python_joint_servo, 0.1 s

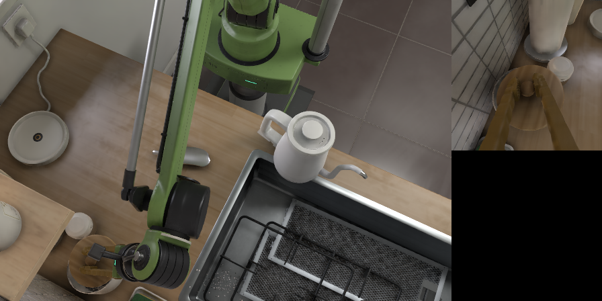R joints -13 30 118 -47 84 -101, 852 -10 125, 25 -68 -69, -91 -41 8, 19. Torso joints 172. Camera 791 294 1004, -31 -16 -94, -45 90 -1
arm.servo_j([-0.219, 0.528, 2.067, -0.816, 1.465, -1.764])
arm.gripper.move(0.019)
torso.move(0.172)

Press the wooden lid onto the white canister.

arm.servo_j([-0.214, 0.555, 2.065, -0.820, 1.462, -1.773])
arm.gripper.move(0.009)
